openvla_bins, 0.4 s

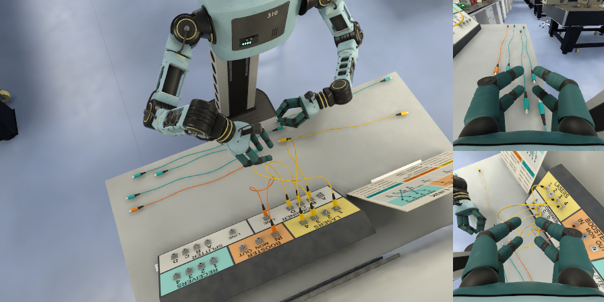R 99 3 840, 72 36 59, -14 91 -39, 20, tips 19 -18 131, 19 18 131, -19 18 131, -19 -18 131. L 199 -121 1124, -90 38 22, -28 -88 38, 14, tips 19 15 131, 19 -15 131, -19 -15 131, -19 14 131. Base. Camera 1075, -3 -39 -92

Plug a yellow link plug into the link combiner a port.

129 128 128 128 128 128 45 128 128 128 128 128 128 128 128 128 128 128 128 137 145 126 128 128 128 31 128 128 128 128 128 128 128 128 128 128 128 128 128 128 128
